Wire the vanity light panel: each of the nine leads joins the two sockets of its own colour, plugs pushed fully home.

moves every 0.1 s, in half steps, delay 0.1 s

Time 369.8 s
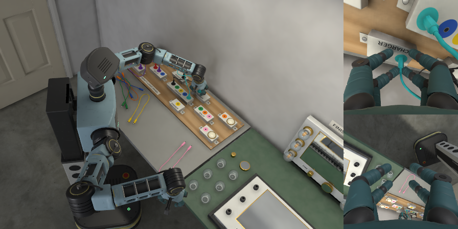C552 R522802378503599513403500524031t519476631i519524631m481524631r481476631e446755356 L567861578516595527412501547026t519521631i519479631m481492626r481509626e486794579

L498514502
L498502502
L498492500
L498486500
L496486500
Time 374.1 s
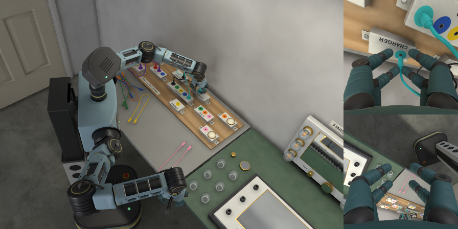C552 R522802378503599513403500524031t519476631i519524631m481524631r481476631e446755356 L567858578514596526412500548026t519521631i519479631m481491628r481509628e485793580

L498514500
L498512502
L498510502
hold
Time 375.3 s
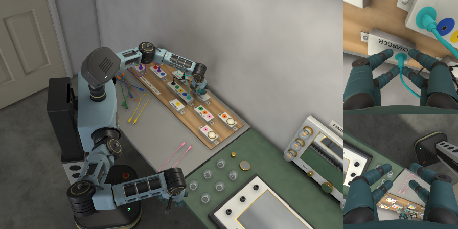C552 R522802378503599513403500524031t519476631i519524631m481524631r481476631e446756356 L567860578515595526412500548026t519521631i519479631m481492628r481509628e485794580

L498524502
L498526504
L498528504
hold
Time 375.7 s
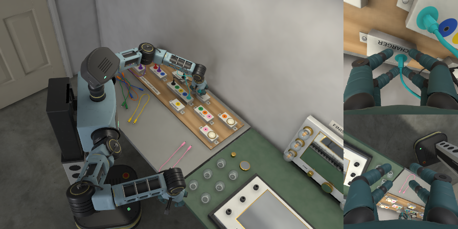C552 R522802378503599513403500524031t519476631i519524631m481524631r481476631e446755356 L567861578515595527412501548026t519521631i519479631m481492627r481509627e486795579

hold
L498514502
L496500500
L496492498e504488502
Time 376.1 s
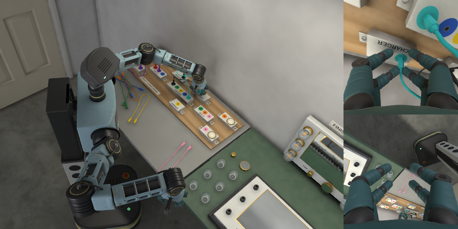C552 R522802378503599513403500524031t519476631i519524631m481524631r481476631e446756356 L567861578515595527412501548026t519521631i519479631m481492626r481509626e485795579

L496486498
L496486498
hold
hold
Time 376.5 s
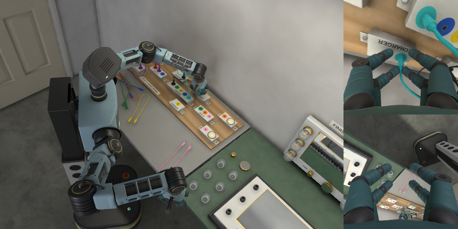C552 R523802378503599513403500524031t519476631i519524631m481524631r481476631e446756356 L567860578514596526412500548026t519521631i519479631m481491628r481509628e485793580

hold
hold
L498494498t500502500i500497500m500482503r500518503
L498496498500500500500m500479504r500521504
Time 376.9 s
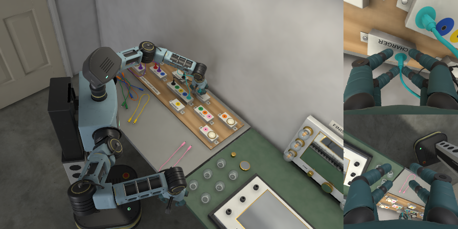C552 R522801378503599513403500524031t519476631i519524631m481524631r481476631e445756356 L567860578514596525412500548026t519521631i519479631m481491628r481509628e485793580

L498498498t500502500m500477503r500523503
L498502500i500499500m500491501r500509501
L498492502m500501500r500499500
L498476502
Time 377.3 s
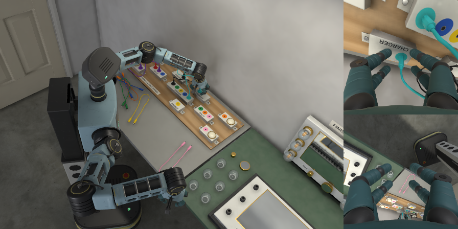C552 R522802378503599513403500524031t519476631i519524631m481524631r481476631e446756356 L567859578514596525412500548031t519523631i519476631m481473631r481528631e485793580

L494446502r500496500
L492420500498500500500m500502500
L482398498496500502500
L470388496492498504500
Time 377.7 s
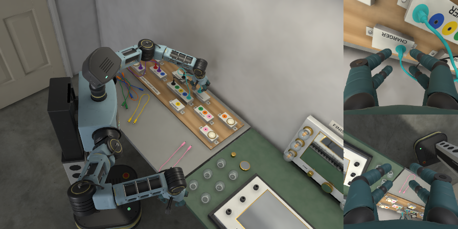C552 R522802378503599513403500524031t519476631i519524631m481524631r481476631e446756356 L566849578514596525412501548031t519523631i519476631m481476631r481524631e485790581

L448392493484498508500
Re506500500 L424402491478498512500e458464538
L402424489472496516500e443476547
L388446487468496518500e433484549
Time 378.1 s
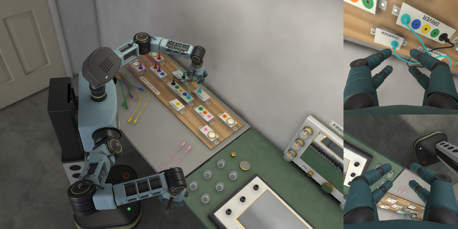C552 R522802378503599513403500524031t519476631i519524631m481524631r481476631e446756356 L557832576510598516412501547031t519523631i519476631m481476631r481524631e479784587

L382466485464496520500
L378478485462496520500
L376484485462496520500
L376490485462494520500
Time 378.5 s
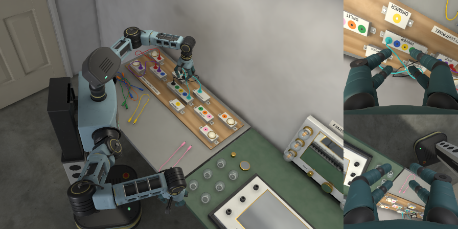C552 R522801378503599513403500524031t519476631i519524631m481524631r481476631e446756356 L537825573500600496410501545031t519523631i519476631m481476631r481524631e467782595

L376496485462494520500
L376500485462492520500
L376506485462492518500
L376510485462490518500
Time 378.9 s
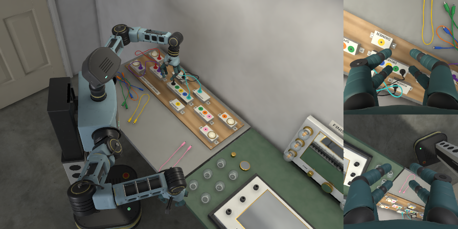C552 R522801378503599513403500524031t519476631i519524631m481524631r481476631e446756356 L514825570489595472408501540031t519523631i519476631m481476631r481524631e446784602

L376516485464490516500
L378520485466488516500
L378526485466486514500
L380530487466486514500e382488483
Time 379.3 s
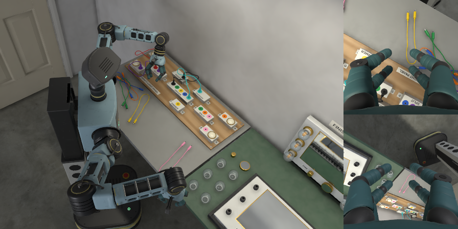C552 R522801378503599513403500524031t519476631i519524631m481524631r481476631e446756356 L493828567484587453406501534031t519523631i519476631m481476631r481524631e426783603

L380536487466486512500e384490473
L384540487466486510500e394488465
L388548489464488510500
L394556491460490512500
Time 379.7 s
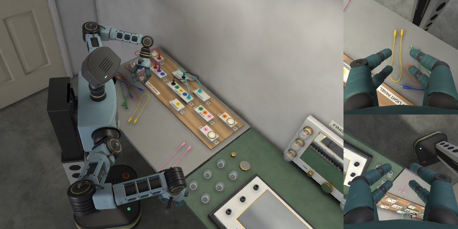C552 R522801378503599513403500524031t519476631i519524631m481524631r481476631e446756356 L475833564484577438404501527031t519523631i519476631m481476631r481524631e411781599

L410562495458496512500
L428566499456502513500
L450568503458508512500
L468570504460512512500
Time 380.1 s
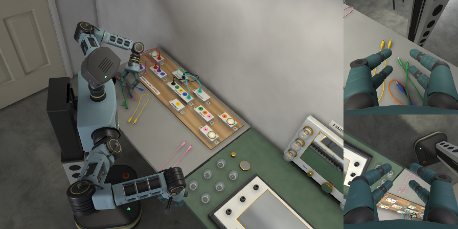C552 R522801378503599513403500524031t519476631i519524631m481524631r481476631e446756356 L459845563479554419403501525031t519523631i519476631m481476631r481524631e404780596

L482568504462514512500
L492564504466514512500
L498554504472514510500
L500544504478512508500
